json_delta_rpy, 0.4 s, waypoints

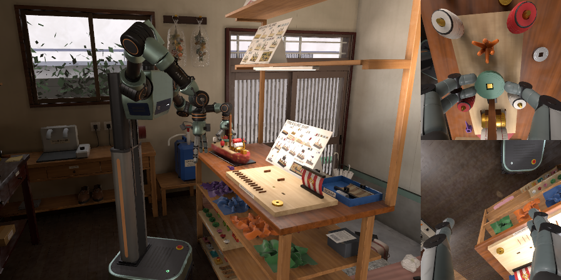R 411 -361 243, 0 0 -100, 0 100 0, 126, tips 0 -75 146, 12 74 147, -12 74 147. L 406 449 102, 0 -1 -100, 87 50 0, 42, tips 0 29 129, 12 -29 131, -12 -30 130. Base. Camera 689 -1515 593, -19 95 -24, 98 19 -1

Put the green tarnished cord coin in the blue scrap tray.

{"right": {"position": {"x": -0.1, "y": -0.1, "z": 0.0}}, "left": {"position": {"x": 6.1, "y": 16.7, "z": 43.8}, "rotation": {"roll": -0.5, "pitch": 0.0, "yaw": 13.6}, "grip": 0.21, "thumb": {"thumb_x": 0.0, "thumb_y": -3.0, "thumb_z": -0.8}, "index": {"index_x": 0.0, "index_y": 2.1, "index_z": -0.5}, "middle": {"middle_x": 0.0, "middle_y": 2.4, "middle_z": -0.8}}, "base": {"forward": -0.1, "left": -0.3, "turn_left": 0.0}}
